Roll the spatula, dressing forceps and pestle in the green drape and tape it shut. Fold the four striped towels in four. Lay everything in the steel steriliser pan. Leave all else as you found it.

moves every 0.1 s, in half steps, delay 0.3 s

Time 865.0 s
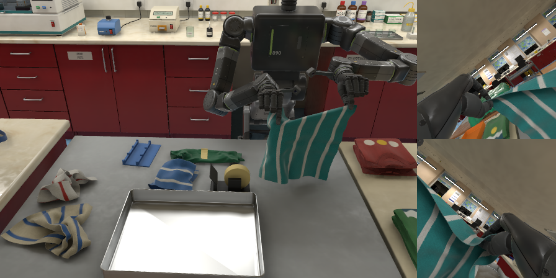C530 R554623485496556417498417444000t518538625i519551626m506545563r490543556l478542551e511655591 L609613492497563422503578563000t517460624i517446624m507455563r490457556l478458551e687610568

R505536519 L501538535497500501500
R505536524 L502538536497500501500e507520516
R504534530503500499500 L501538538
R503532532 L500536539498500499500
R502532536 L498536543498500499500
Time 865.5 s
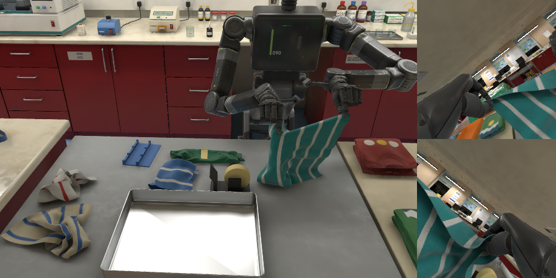C530 R556634489496556418498417444000t518538625i519551626m506545563r490543556l478542551e513660599 L610625500496560420502580560000t517460624i517446624m507455563r490457556l478458551e689619573

R503532539 L500534544496500500500
R504532541e505520544 L502534545
R504530541502500501500e505520544 L502534545
R504530541e503516543 L500534544497500501500e503518515
R503528543 L500536544
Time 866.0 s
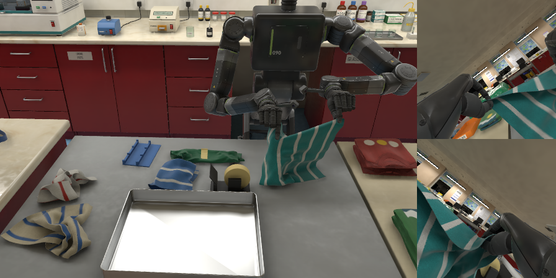C530 R557641497496557418497418443000t518538625i519551626m506545563r490543556l478542551e512663606 L610634509497558419503581558000t517460624i517446624m507455563r490457556l478458551e690623576

R503530543 L501534542
R503530543501500498500 L501534542498500499500
R504530541 L501536542496500500500
R502528540503500499500e512514551 L501536542
R503528539 L500538539
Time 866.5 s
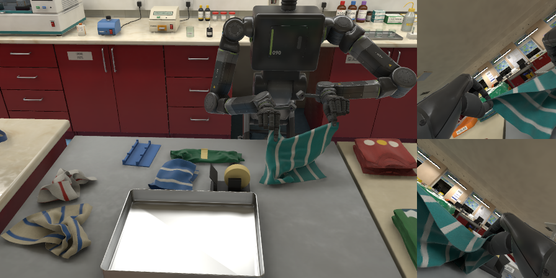C530 R558649507496558419498419442000t518538625i519551626m506545563r490543556l478542551e512667617 L610642519496557418502582557000t517460624i517446624m507455563r490457556l478458551e691629581

R503528539 L500536539497500501500e498520515
R501530538 L500538539496500500500e496518514
R501530538503500499500 L500536539
R502530536 L501536538
R503530539 L500536539497500501500
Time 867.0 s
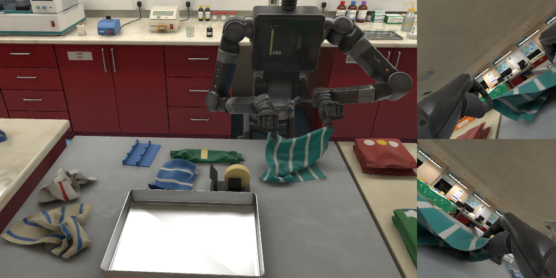C530 R559657517496559420497419441000t518538625i519551626m506545563r490543556l478542551e514670629 L611652529496554416502584554000t517460624i517446624m507455563r490457556l478458551e692635586

R503530539502500501500 L500536539496500500500
R502528540 L500536539
R503526539503500499500 L500536539498500499500
R502524540 L501534542497500501500e493518517
R502522540 L501532542
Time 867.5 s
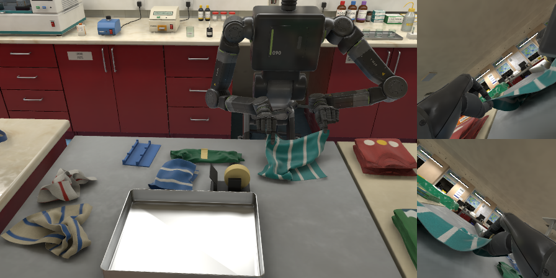C530 R559664527496561421498420439000t518538625i519551626m506545563r490543556l478542551e513670639 L611661539496552415502585552000t517460624i517446624m507455563r490457556l478458551e691640591

R502520540503502499500 L501532542496500500500
R502518540504500500500 L501530542
R502516540504500500500 L501528542496498500500
R501512538504500500500 L500524539
R503510532 L500520532497500501500e500520537
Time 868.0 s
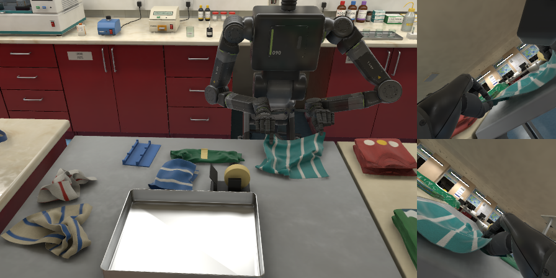C530 R560670537496562422497422438000t518538625i519551626m506545563r490543556l478542551e512669649 L611669550496550413502587549000t517460624i517446624m507455563r490457556l478458551e690645596

R502506524503500499500 L500514523
R502504517503500499500 L500510516498500499500
R499502509 L499506509
hold
hold
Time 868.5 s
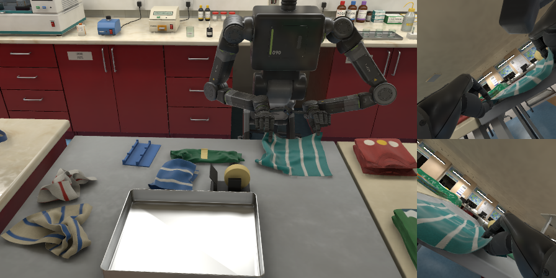C530 R561673545496564423497423436000t518538625i519551626m506545563r490543556l478542551e511667657 L612674558496547412502588547000t517460624i517446624m507455563r490457556l478458551e689649603

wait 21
Rt498514495i500487495m500500501r500499501l500500501
Rt497508497i498495497m500499505r500498504l501498504
Rt497501499i498503500m500501508r500497508l501498506
Rt497499499i498505500m500499509r500499505l501498506
Ri498507500m500499507
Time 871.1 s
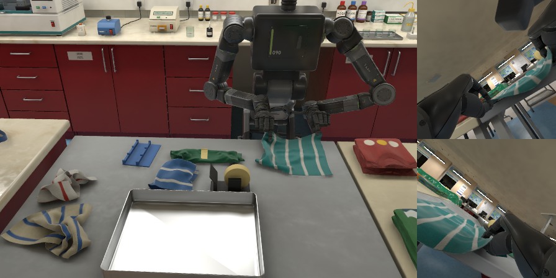C530 R561673546496565424497424436000t518538625i519551626m506545563r490543556l478542551e511667658 L612675559497547412502588547000t517460624i517446624m507455563r490457556l478458551e689650604

Rt498501499i498508499r500500502l500499502
Ri499505499l500500502
Rt500499500i500502500r500500502
Rt501498500i500501500r500500502
Rt501498500i500501500
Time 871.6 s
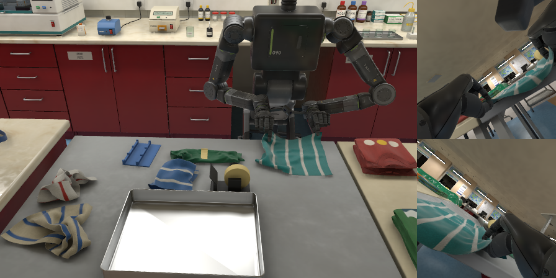C530 R561673546496565424497424436000t515537624i516555625m506543574r490541563l479539558e511667658 L612675559497547412502588547000t517460624i517446624m507455563r490457556l478458551e689650604

Rt500497500i499502500
hold
R498500499
R496500502497500501500
R494500506
R494502510496500500500
R491502511496500500500
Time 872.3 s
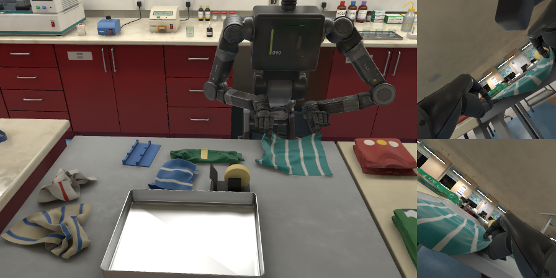C530 R561673546496564424497424436003t515534624i516559625m506543575r490540566l479539560e511667658 L612675559497547412502588547000t517460624i517446624m507455563r490457556l478458551e689650604

R489502515493500500500
R488502516493500500500
R489502519491498499500
R490504517490498501500
R490504517490500501500
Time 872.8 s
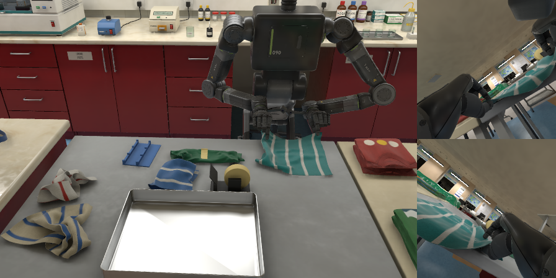C530 R559673549496561421497421439002t515534624i516559625m506543575r490540566l479539560e508666661 L612675559497547412502588547000t517460624i517446624m507455563r490457556l478458551e689650604

R490504517493502500500
R488506516493500500500t500498501
R490506513493500500500t500497501
R493504512493500500500
R495504509496500500500t499495501
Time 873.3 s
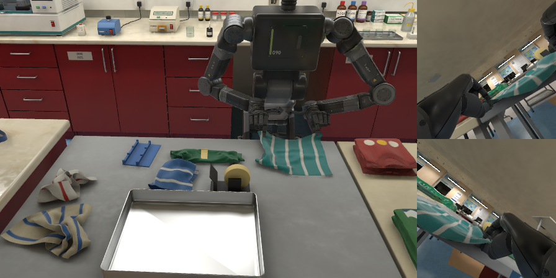C530 R556673554496555416497416445000t515536624i516559625m506543575r490540566l479539560e504663664 L612675559497547412502588547000t517460624i517446624m507455563r490457556l478458551e689650604

R496504507496500500500t499494502
Rt499493502
Rt499497500
Rt500501499
Rt500503499
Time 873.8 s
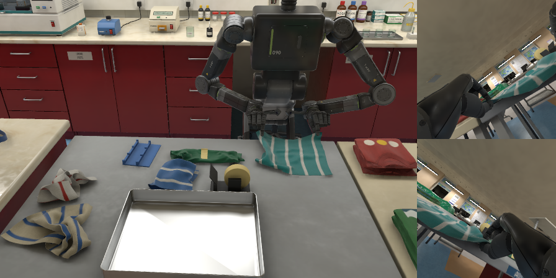C530 R555674557496550414498413450003t515533625i516559625m506543575r490540566l479539560e500661665 L612675559497547412502588547000t517460624i517446624m507455563r490457556l478458551e689650604

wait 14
R498500503
R498500508499500502500
R498500511497500501500
R498500511
R497500510
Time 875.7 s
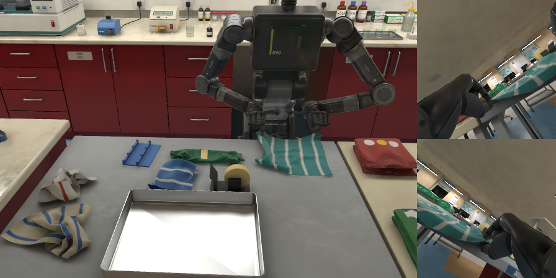C530 R555674557496550413498413450002t515534624i516559625m506543575r490540566l479539560e500661665 L612675559497547412502588547000t517460624i517446624m507455563r490457556l478458551e689650604

R498500508497500501500
R499500509
R499500509497500501500
R499500506
hold
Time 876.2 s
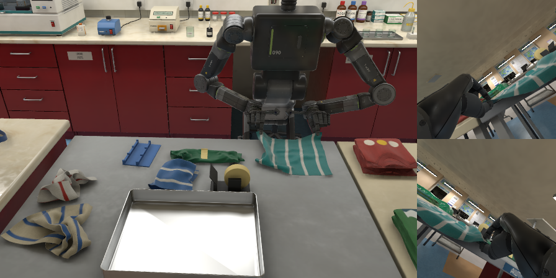C530 R554674560496548412498412452002t515534624i516559625m506543575r490540566l479539560e499660666 L612675559497547412502588547000t517460624i517446624m507455563r490457556l478458551e689650604

hold
Rt500502500i500499500
hold
Rt501507498i501494498m500500498r500500498l500500498
R499500497t500501500i500501500m500501500r500500501l501500500
Rt500504499i500497499m500500499r500500499l501500500
Rt500507498i501494498m500500497r500500498l500500498
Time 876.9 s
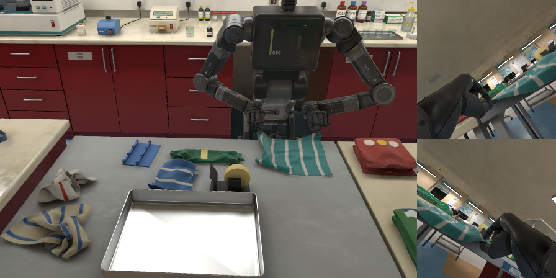C530 R554674561496547412498412453000t515536624i516558625m506543574r490540566l479539560e498660667 L612675559497547412502588547000t517460624i517446624m507455563r490457556l478458551e689650604

Rt501510497i502490497r500500497l500500497
Rt500497501i500503501m500500502r500500502l500500501
Rt500499500i500501500m500500503r500500502
Rt500505499i500496499m499500500r500501500l501500500
Rt501511497i501490497m500500497r500500497l500500497
Rt501510497r500500497l501500497
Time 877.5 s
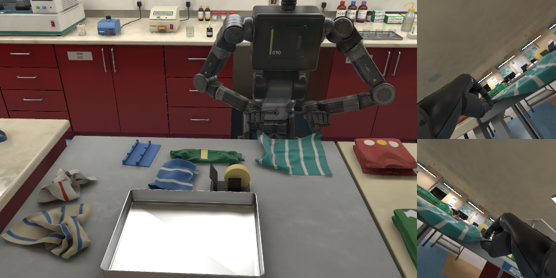C530 R554675561496547412498412453000t515540623i517555624m506544572r490540564l479539557e498660667 L612675559497547412502588547000t517460624i517446624m507455563r490457556l478458551e689650604

Rm500500497r500500497l501500497
Rt501510496i502490496m500500497r500500497
Rm500500497l500500498
R498500499m500500497r500500497l500500498
Rm500500497l500500498
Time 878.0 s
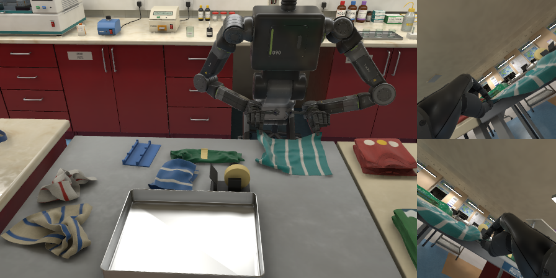C530 R554675561496547412498412453000t515541623i516555625m506544570r490540562l479539556e498660667 L612675559497547412502588547000t517460624i517446624m507455563r490457556l478458551e689650604

Rm500500497r500501498l500501498
Rm500500497r499501498
Rl500501499
Rm500501498r499501499l500501499
R501500498
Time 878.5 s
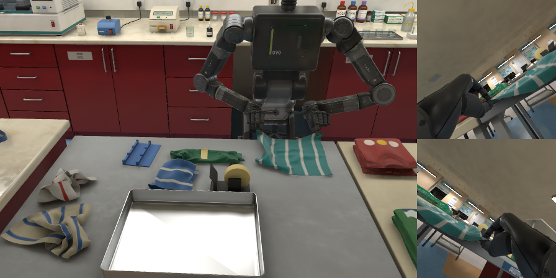C530 R554675561496547412498412453000t516541623i517555625m506544566r491540558l479540553e498660667 L612675559497547412502588547000t517460624i517446624m507455563r490457556l478458551e689650604

Rr500502499l500501499
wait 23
R498496492 L500494493
R498490487 L501488487
R497484477 L500482479
R497478473503500499500 L500478472502500501500
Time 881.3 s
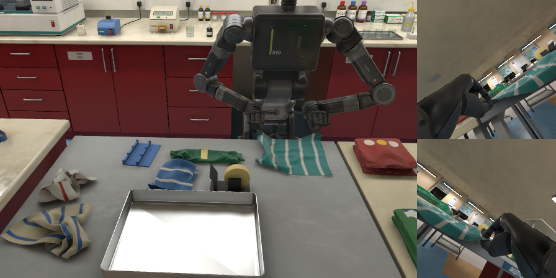C530 R554675561496547412498412453000t516541623i517555625m506545563r490543556l478542551e498660667 L612675559497547412502588547000t517460624i517446624m507455563r490457556l478458551e689650604

R495472465 L498470467
R493466459 L499464462
R495464456501500498500 L500462461503500499500
R495464456 L500462461
R494462458503498499500 L499458458
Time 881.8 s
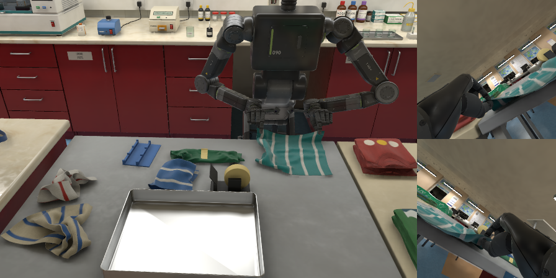C530 R554670555496548412498412452000t516542623i517555625m506545563r490543556l478542551e500661665 L612669553496548412502588548000t517460624i517446624m507455563r490457556l478458551e690648602

R493462459 L498460460502502501500e506478473
R495460460503500499500 L500458461e506476473
R498462460 L499460462503500499500e505478475
R496460459 L497458461
R495460460502500501500 L497458461
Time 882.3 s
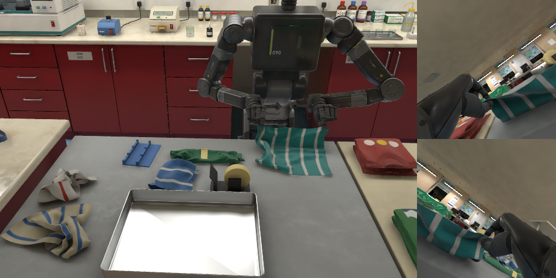C530 R553661545497549413498413451000t516542623i517555625m506545563r490543556l478542551e503664660 L612660543496549413502587549000t517460624i517446624m507455563r490457556l478458551e692643597

R496458463 L498458464502500501500
R496458463503500499500 L498456464
R496458463 L498458464
R495456465t501509497 L498456464501500498500
R495456465502500501500 L498456464503500499500e501474475
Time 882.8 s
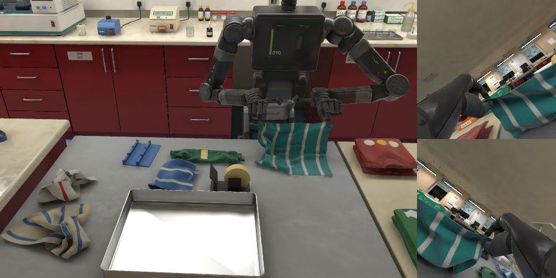C530 R552651536497551414498414449000t516542623i517555625m506545563r490543556l478542551e506667650 L611650534496551414502586551000t517460624i517446624m507455563r490457556l478458551e693639592

R495456465 L498454464e502472473
R497456466503500499500 L497456466
R497454468 L498456467
R497452468 L497454468503500499500
R496452470502500501500 L499452469
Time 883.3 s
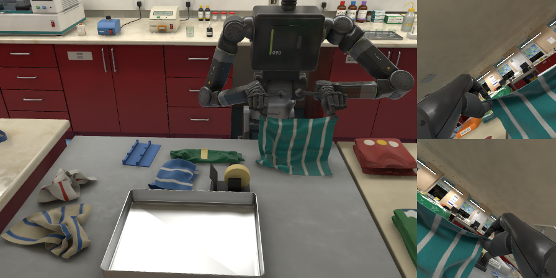C530 R551641527497552415498415448000t515542623i517555625m506545563r490543556l478542551e505668637 L611639526496552415502586552000t517460624i517446624m507455563r490457556l478458551e693633586

R497452468 L496452470
R497452468503500499500e506490441 L497452468502502501500e499470478
R497452468503500499500 L497452468503500499500e498468476
R497450468503500499500 L499450469503500499500e497468477
R497450473503500499500 L499450474503500499500
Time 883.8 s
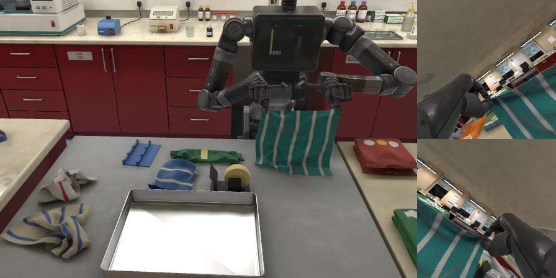C530 R551628518497554416498416446000t515542623i517555624m506545563r490543556l478542551e504665619 L611627517496553416502585553000t517460624i517446624m507455563r490457556l478458551e692627580

R497450477503500499500 L499448478
R499448486 L497448485502500501500
R499446490 L499448490502500501500
R499450495500500500500 L499452495
R498458499 L501458498e498474487
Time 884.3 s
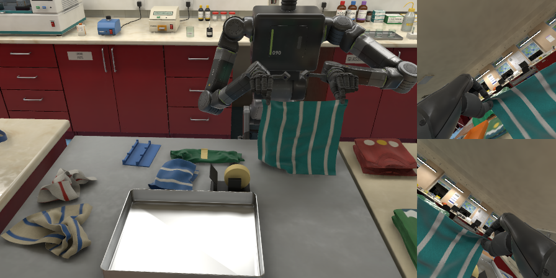C530 R550618512497556417497417445000t515542623i517555624m506545563r490543556l478542551e505662607 L611616511496555417502583555000t517460624i517446624m507455563r490457556l478458551e691621576

R499468502 L500468500
R499474502 L499474502
L499484502
hold
hold
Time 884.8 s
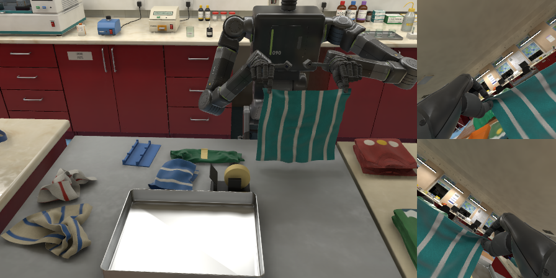C530 R550608511497556417498417444000t515542623i517555624m506545563r490543556l478542551e506657597 L611607509496556417502583556000t517460624i517446624m507455563r490457556l478458551e691616573

hold
hold
hold
R500496504e507504500 L499498506
Re507504500
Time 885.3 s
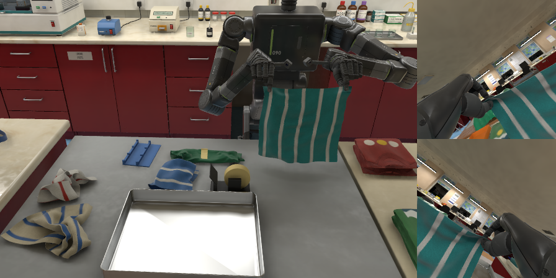C530 R550607511497556417498417444000t515542623i517555624m506545563r490543556l478542551e506657596 L610605509496556417502583556000t517460624i517446624m507455563r490457556l478458551e690615572

hold
hold
hold
hold
hold
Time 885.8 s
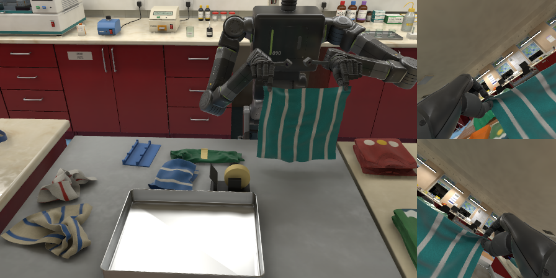C530 R550607511497556417498417444000t515542623i517555624m506545563r490543556l478542551e507657596 L610605510496556417502583556000t517460624i517446624m507455563r490457556l478458551e690615572

hold
hold
hold
hold
hold
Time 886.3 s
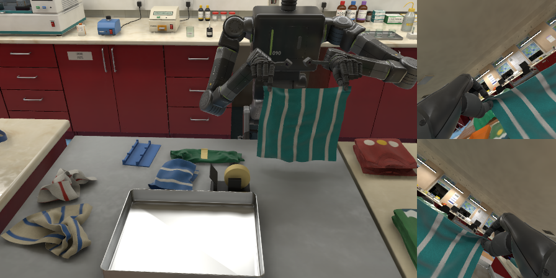C530 R550607511497556417498417444000t515542623i517555624m506545563r490543556l478542551e507657596 L610605510496556417502583556000t517460624i517446624m507455563r490457556l478458551e690615572

hold
hold
hold
hold
hold
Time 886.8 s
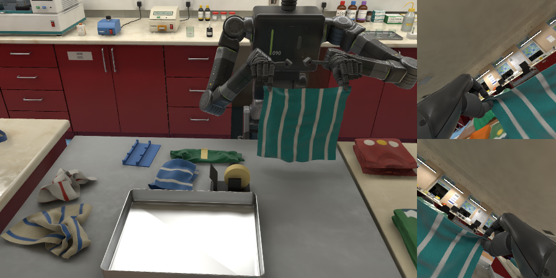C530 R550607511497556417498417444000t515542623i517555624m506545563r490543556l478542551e507657596 L610605510496556417502583556000t517460624i517446624m507455563r490457556l478458551e690615572

hold
hold
hold
hold
hold
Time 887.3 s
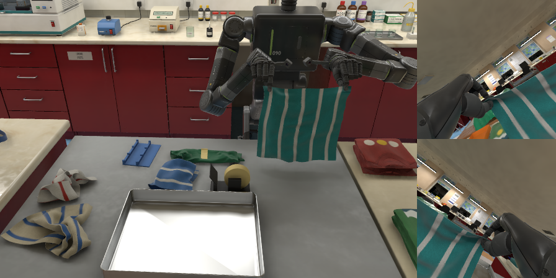C530 R550607511497556417498417444000t515542623i517555624m506545563r490543556l478542551e507657596 L610605510496556417502583556000t517460624i517446624m507455563r490457556l478458551e690615572

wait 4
R501504503 L501502503
R502510501503500499500 L502508501503500499500
R504516500 L504516500
R504520500503500499500 L505520499503500499500
R505524499504500500500 L506524497503500499500
R505526496 L505526496505500499500
R503524490504500500500 L502524492505500499500
R501520487504500500500 L501520487505500499500
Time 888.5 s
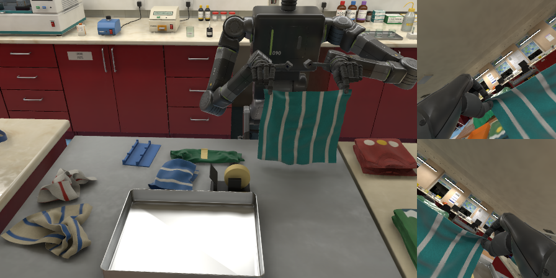C530 R551610511497557418497418443000t515542623i517555624m506545563r490543556l478542551e507658598 L611608510496557418502582557000t517460624i517446624m507455563r490457556l478458551e691616574

R499514478507500500500 L499516478504500500500
R497512473507500500500 L498512471506500501500e494494494
R497510466507500500500 L497510466507500500500e493490492
R498510464505500499500 L497510466507500500500e492492491
R497510466505500499500 L497510466505500499500e492496491
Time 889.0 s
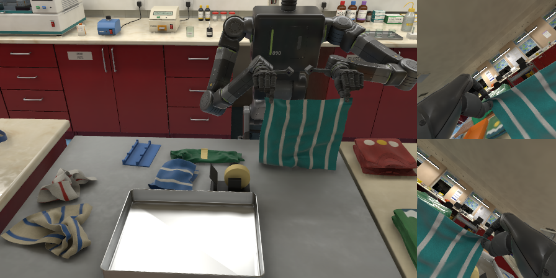C530 R552616508497561421498420439000t515542623i517555624m506545563r490543556l478542551e508658598 L612614507497561420503580560000t517460624i517446624m507455563r490457556l478458551e692618575

R497514468504500500500 L498512467504500500500
R497512468504500500500 L497512468504500500500
R499512469504500500500 L498512471506500501500
R496512470505500499500e510494487 L498512471505500499500
R498514471505500499500 L498512471505500499500
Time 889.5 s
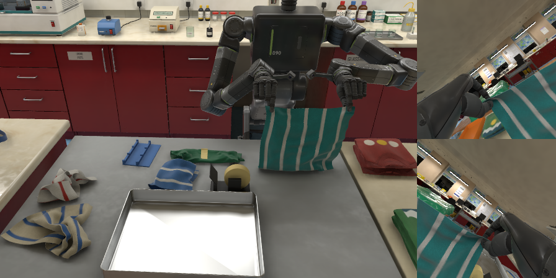C530 R551619499497565424497424435000t515542623i517555624m506545563r490543556l478542551e508656594 L612618498497565424503576565000t517460624i517446624m507455563r490457556l478458551e690616572

R497514473505500499500 L497514473504500500500
R498516476504500500500 L498516476504500500500
R498520480504500500500 L499520478504500500500
R499522481504500500500 L499522481
R500526484 L498526483503500499500
